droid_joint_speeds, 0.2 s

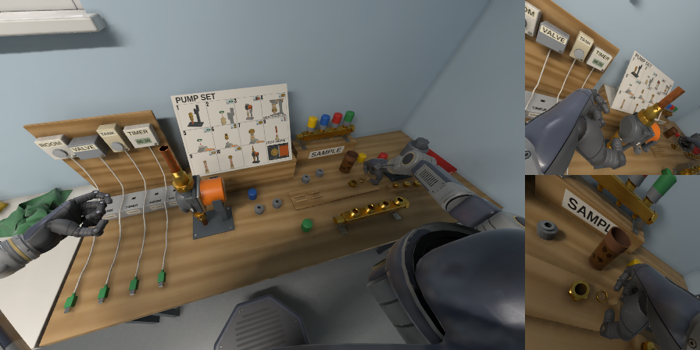R joints 81 72 -95 52 94 -40 -25, 489 -615 56, -1 0 -100, 98 -18 -1, 21, tips 16 22 106, 17 72 107, 6 44 74, -10 40 67, -22 39 59. L joints 90 31 -49 101 99 -88 20, 413 288 280, 8 -95 -30, -100 -9 0, 30, tips 16 -16 107, 16 -78 107, 6 -44 74, -10 -40 66, -22 -39 59. Torso joints 659. Base. Head -14 49. Camera 108 -20 667, 64 -16 -75, -25 -97 0

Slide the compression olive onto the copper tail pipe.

[-0.29, -0.16, 0.47, -0.63, 0.49, -0.42, -1.36, 0.78, 0.000, 0.000, 0.000, 0.000, 0.000, 0.000, 0.000, 0.000, 0.000, 0.000, 0.000, 0.000, 0.000, 0.000, 0.000, 0.00, 0.00, 0.00, 0.00, 0.00, 0.00, 0.00, 0.69, 0.000, 0.000, 0.000, 0.000, 0.000, 0.000, 0.000, 0.000, 0.000, 0.000, 0.000, 0.000, 0.000, 0.000, 0.000, 0.000, 0.000, 0.000, 0.00, 0.00, 0.00]
